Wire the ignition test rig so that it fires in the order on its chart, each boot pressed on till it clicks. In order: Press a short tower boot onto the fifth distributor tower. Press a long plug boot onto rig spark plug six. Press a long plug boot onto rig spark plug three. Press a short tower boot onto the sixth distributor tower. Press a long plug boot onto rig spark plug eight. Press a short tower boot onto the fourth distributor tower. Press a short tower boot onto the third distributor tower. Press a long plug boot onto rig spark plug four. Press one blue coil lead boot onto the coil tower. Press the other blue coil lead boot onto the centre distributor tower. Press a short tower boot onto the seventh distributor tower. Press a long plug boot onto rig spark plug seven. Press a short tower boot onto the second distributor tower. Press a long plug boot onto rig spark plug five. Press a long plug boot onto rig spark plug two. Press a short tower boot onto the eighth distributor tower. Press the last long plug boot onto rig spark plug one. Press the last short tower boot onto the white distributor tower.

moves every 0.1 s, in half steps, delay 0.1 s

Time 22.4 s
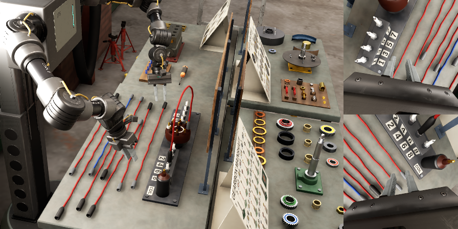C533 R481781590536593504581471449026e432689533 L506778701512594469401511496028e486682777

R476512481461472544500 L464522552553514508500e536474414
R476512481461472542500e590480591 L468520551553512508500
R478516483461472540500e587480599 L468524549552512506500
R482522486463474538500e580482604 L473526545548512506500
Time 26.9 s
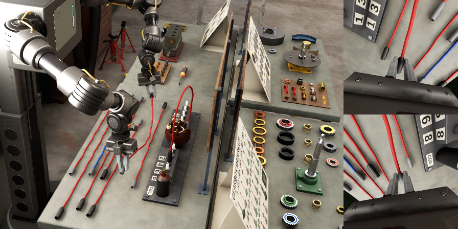C533 R474787586512599491593486465015e447683545 L496788726518598497402518491017e484685780

R518452536540524468500 L519456506454470477500
R518452536540526468500 L519454506454470477500
R518452536538526468500 L519454506454472477500
R520454539538524468500 L520454504455472475500e420510567
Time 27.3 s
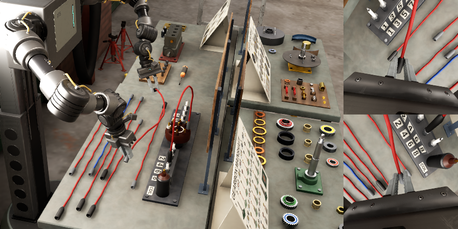C533 R478777593534593513581479445015e433682533 L500779727536590474410526464017e469686801

R527456543538524468500 L522458499455470475500
R537462549538524468500 L525464491457470475500
R554470557538524468500e475556503 L533472476457470475500
R569478566538524466500e495572522 L539480462455470475500
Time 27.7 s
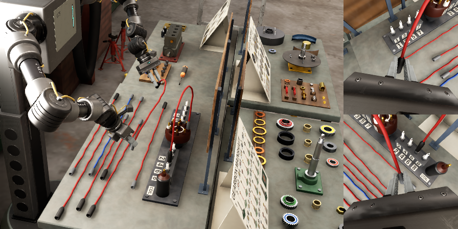C533 R483768602556578527565480426015e422689527 L504771727556571459424524439017e455689812

R580484574538524466500e511586540 L542486453455472475500
R584488576538526468500e520598557 L542488447457472475500
R587488579538526468500e528604574 L543488443456470477500
R589490583536524470500e536602589 L543488441458472477500
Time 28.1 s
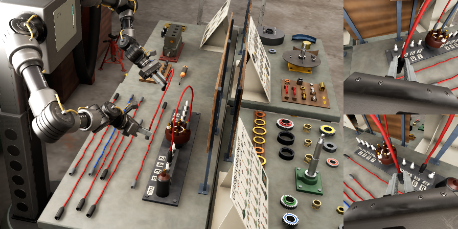C533 R498764616576556534547489413015e423704534 L512767718575547454442514420017e455703806

R593492583525518477500e549578596 L549490439470478482500
R599496580516512484500e559552596 L560496438481486488500
R601504568e562526586 L573504442491492495500
R594514553e558510573 L578512449
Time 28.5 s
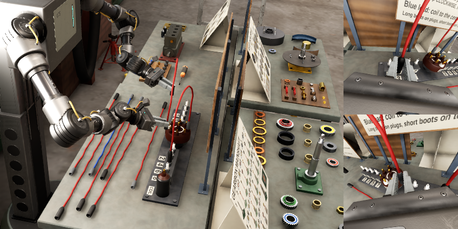C533 R517762632588536532534499406015e433719552 L522765706587527458456501410017e458718792

R578514535500500500500e546502558 L569510462
R558512525e533500544 L552508472
R531508514e519500526 L528504485
hold
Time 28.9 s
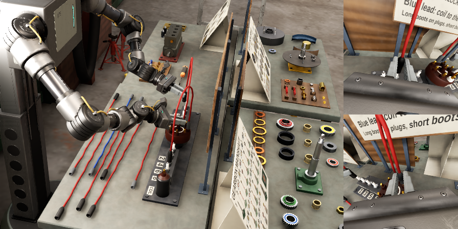C533 R533765640588535531533500406015e442720564 L537767698587526459457500410017e465720782

hold
hold
hold
hold
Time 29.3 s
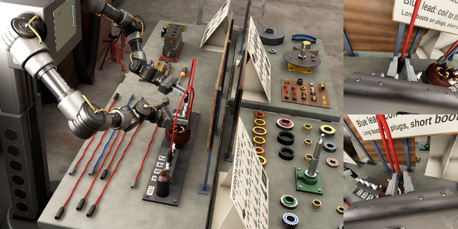C533 R534765640588535531533500406015e443720565 L538767698587526459457500410017e466720782

hold
hold
hold
hold
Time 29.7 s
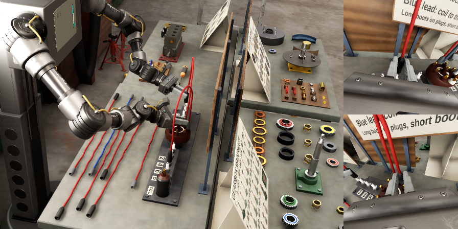C533 R535765640588535531534500406015e443720565 L538767698587526459457500410017e466720782

hold
hold
R500502500500500502500 L502502498
R500506498499500506500 L502506496
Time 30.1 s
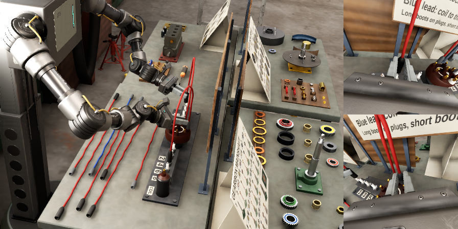C533 R535765640588535531534500406015e443720565 L538767698587526459457500410017e466720782

R500510498 L502510496
R500516498 L500516498
R500520502 L500524500
R500522502 L498530500
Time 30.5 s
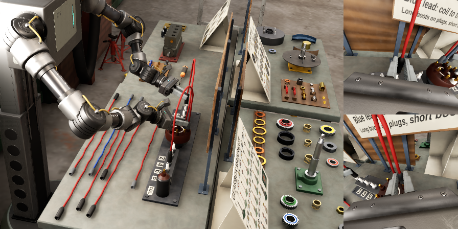C533 R535767640587537531533501406015e443720565 L538769697587526459457500410017e466721781

R498524502498500500500 L498534500
R498526500 L500534500
R500530500 L500536498
R500532500 L500538498500500500500
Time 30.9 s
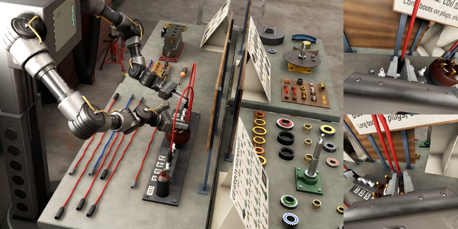C533 R535771640588537531533500406015e442723567 L538775697587526459457500410017e464724778

R500530500 L500528498
R500526500 L502524498
R500514500 L502512498
R500506500 L502502498
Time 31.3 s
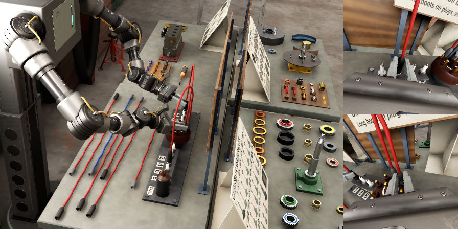C533 R535772640588535531533500406015e442724568 L538779697588524459458500409017e463727776

hold
L502500498
hold
hold
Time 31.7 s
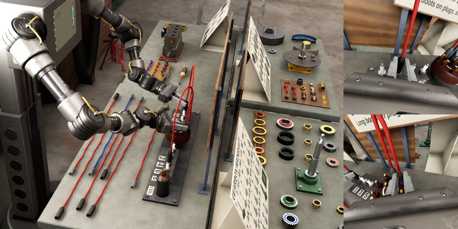C533 R535772640588536531533500406015e442724568 L538779697587525459457500410017e463727777

R502500500500500500500
hold
hold
hold
R500500500
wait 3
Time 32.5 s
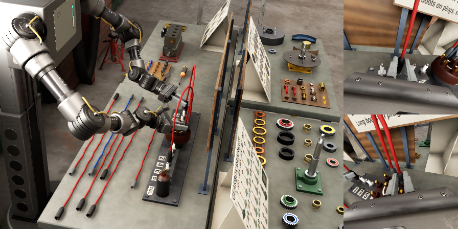C533 R535772640588536531533500406015e442724568 L538779697587526459457500410017e463726777

R500500500500500500510 L500500498500500500510
R500500500500500500508 L500500498500500500509
hold
hold
R492500497500500502500 L494498503
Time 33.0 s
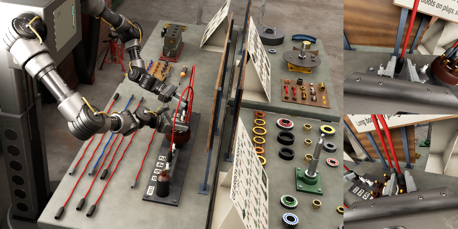C533 R535772640588536531533500406023e442724568 L538779697587526459457500410026e463726777

R457494485 L461492520
R421488471498498504500 L428484534504502502500
R392484461489492511500e457476418 L408480544513510508500e475466574
R388482459480486518505e466452411 L409480540527520511500
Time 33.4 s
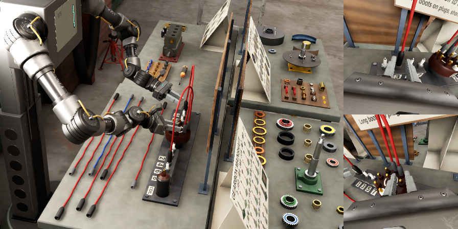C533 R524771637587539531534499406023e437724562 L529777701586528458456501410026e460726782

R399488454473480525500e476432415 L420488531538528517500
R415498448470476529500e487420424 L438498515544530521500
R427508431466474530500e492412433 L452504496546532523500
R429518415466474532500e491414441 L456510481546532523500
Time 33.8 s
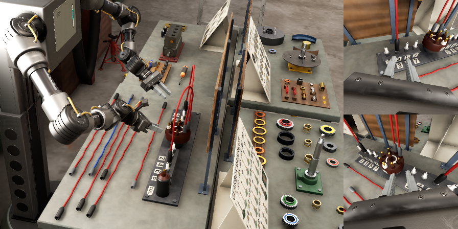C533 R505769627574559533548489413028e432712545 L514775706574549454440517422026e459713796

R429520403466476532500e490416448 L459512473548532524500
R429522399466476532500e491422459 L459514471548532524500
R431522399464476532500e492430467 L463512474548534524500
R433522400464476532500e495438475 L463512474548534524500
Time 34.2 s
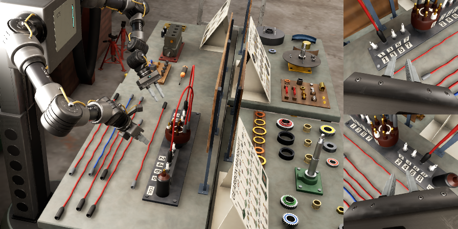C533 R490773608554579528565482426028e429696534 L505777701554573459421527445026e470701793

R433524400466476532500 L465514476550532524500
R433524400466476534500 L465514476550530522500
R431522399464476534500 L465512474550530522500
R431520397464476532500 L465512474550530524500
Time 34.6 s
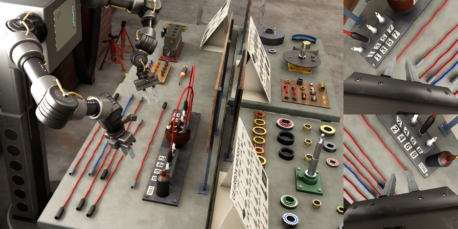C533 R477778589532594515580482443028e427686529 L497780696534591475408528473026e486691773

R431520397464476532500e506474499 L465512476552532524500
R433522402464476532500e512478501 L465512476550532522500
R436522408464476532500e521488510 L465512476550530522500e515470337
R440524412466476532500e522498515 L467516476548530522500e503474337
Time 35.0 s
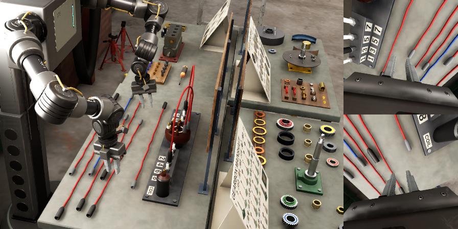C533 R463782569510599495591489461028e428681529 L490783690517599501401517502026e494686745

R445530417468478529500e520508514 L471524476544528519500e487488352
R449536424473482523500e511516509 L472532479536522516500e477502370
R457534439484490514500e492516499 L476532483521512510500e480508413
R467526454493496505500 L483526488508506503500e487514460
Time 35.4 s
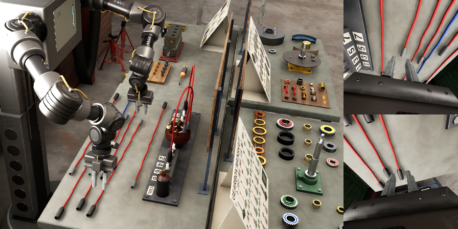C533 R452788553495597477597499476028e430682531 L484788686507596526402501522026e493683716

R483512474 L491514495
L496506500500500500500
L500500500
hold
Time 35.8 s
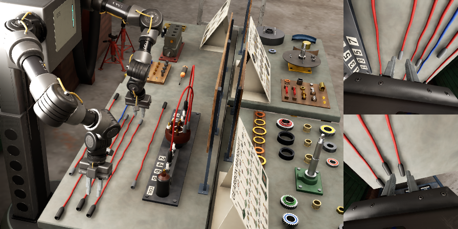C533 R449791549494597475597500476028e427683529 L482791685506596527403500523026e491686710

R500500500
R498514496 L500512504
R497534492 L501534512
R497546490 L500548516
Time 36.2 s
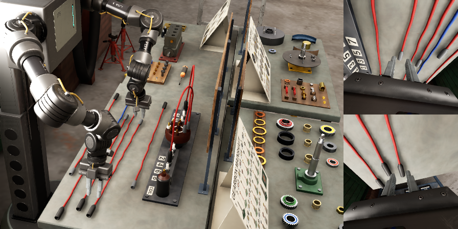C533 R449793548494597475597500476028e427684529 L482793685506596527403500523026e491686710

R499548490 L502550516500498500500
R499544490 L503544512
R497540490 L503540512
R497530492 L499530508
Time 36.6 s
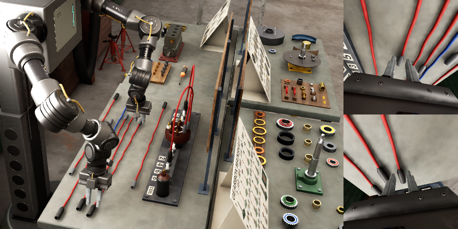C533 R449802546494597475597500476028e427690530 L483802688506596528403499522026e489693712

R498522496 L499522506
R498512498 L502512504
hold
hold
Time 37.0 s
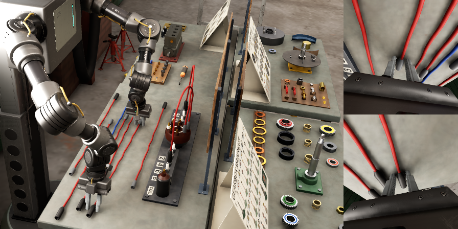C533 R448806545494597475597500476028e426693531 L483806689506596527402500522026e488697712

R500500500500500500472 L498500500498500500474
hold
hold
hold
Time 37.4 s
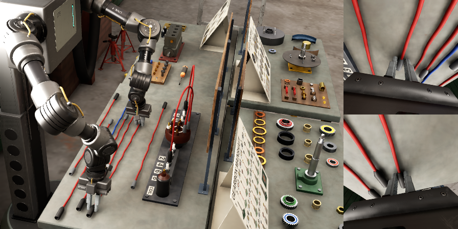C533 R448806545494597475597500476018e426693531 L483806689506596527403500522015e489697713

hold
hold
R504462504505504495500 L502462498494496497500
R511426509512510487500e466448466 L504426496485492494500
R520418518521518476500e439442453 L510416497469484490500
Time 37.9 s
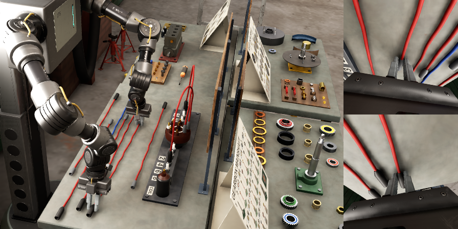C533 R449804545495597476597499476017e425691530 L483804689506596526402501521015e489696714

R525434525528526467500e421454453 L514432500457478487500
R533446528533530462500e406474457 L518444500451474484500
R539450529535532460500e404480463 L522446499450472484500
R539454529537530460500e409488471 L522448499450472484500
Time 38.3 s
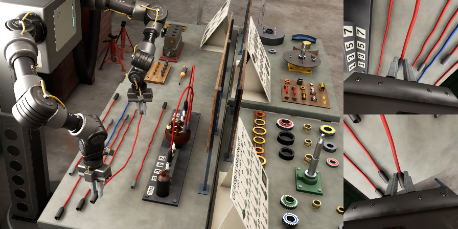C533 R454790549513599492590485459017e411682521 L486789689513599501401513506015e495685734

R541452529537530458500e414486476 L525446497450474484500
R541450529535530458500 L522448499450474484500
R539450531535532458500 L522446499450474484500
R539452531535532458500 L522448499450474484500
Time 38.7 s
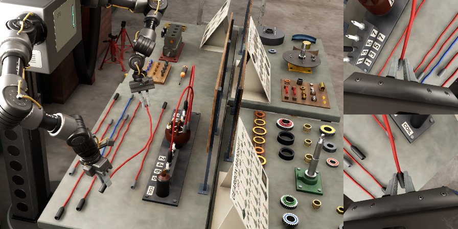C533 R462780555539591510573475436017e395679516 L491779688526592472404522481015e492684760

R541454531535530458500 L527450495450474484500
R550460536535530458500 L536458484450474482500
R557468545535532458500 L545466473450474482500
R566478554535532458500 L559476461450472482500
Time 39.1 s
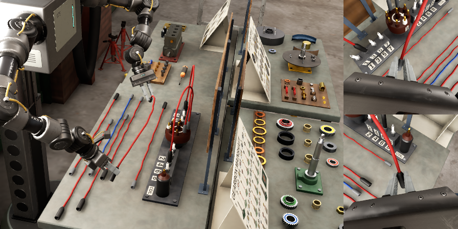C533 R470771562566573518550476417017e387681515 L496769686543575450413521456015e480693783

R571484561535532458500 L568482452448472482500
R575488563533532458500 L571486446448474480500e468592466
R577488565533532460500 L573486442450474480500
R587488569528528465500e577608567 L582486435458476483500
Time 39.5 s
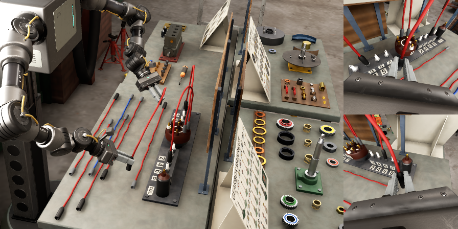C533 R484767573587547516525487404017e395696520 L509764678561549438425511435015e472710784

R598492572524522471500e586598576 L589490426465482488500
R608500557514514484500 L592500422481490492500
R608510537 L585512423
R592510519 L570514434
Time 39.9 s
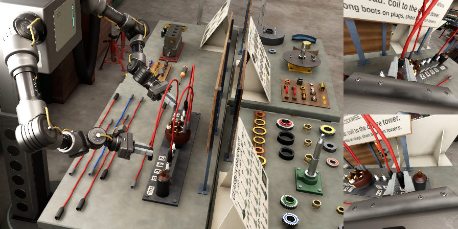C533 R503765586596527508508500400017e411714534 L526762664573528438435500424015e473721768

R565512510500500500500 L550512449500500500500e519498440
R534506506 L524508471
R512502503
L498502498
